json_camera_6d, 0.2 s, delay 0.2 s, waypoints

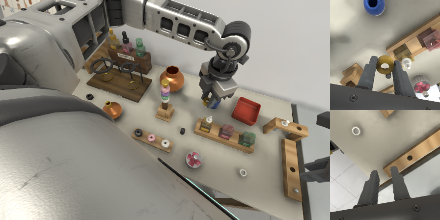R 353 151 330, 0 54 84, 74 -57 37, 22. L 146 -33 463, 0 54 84, 34 79 -51, 28. Base. Head 37 57. Camera 503, 0 -54 -84
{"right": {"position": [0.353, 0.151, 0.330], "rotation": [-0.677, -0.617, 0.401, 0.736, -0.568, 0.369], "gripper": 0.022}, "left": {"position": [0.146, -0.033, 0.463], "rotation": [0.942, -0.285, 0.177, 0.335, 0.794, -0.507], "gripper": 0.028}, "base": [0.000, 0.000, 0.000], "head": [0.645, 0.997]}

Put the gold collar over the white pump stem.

{"right": {"position": [0.354, 0.151, 0.330], "rotation": [-0.675, -0.617, 0.404, 0.737, -0.566, 0.368], "gripper": 0.022}, "left": {"position": [0.153, -0.006, 0.442], "rotation": [0.818, -0.484, 0.310, 0.575, 0.686, -0.446], "gripper": 0.022}, "base": [0.000, 0.000, 0.000], "head": [0.630, 0.997]}
